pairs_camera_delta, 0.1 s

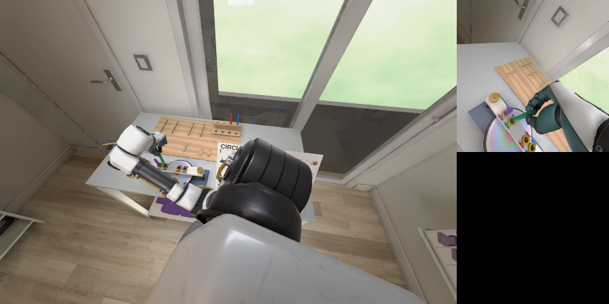R -310 0 670, -1 60 80, -18 -79 59, 3, tips 15 36 124, 24 53 125, 6 54 125, -10 43 56, -22 42 51. Base. Head -67 53. Camera 1549, 0 -60 -80

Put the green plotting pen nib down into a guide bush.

position x=-1 y=+17 z=+19 grip=-3 thumb thumb_x=+0 thumb_y=+10 thumb_z=-3 index index_x=-1 index_y=-6 index_z=-2 middle middle_x=-1 middle_y=-5 middle_z=-2 ring ring_x=+0 ring_y=-1 ring_z=+0 little little_x=+1 little_y=+0 little_z=+0 | base forward=+0 left=+0 turn_left=+0.0 | head pan=+0.1 tilt=+0.0
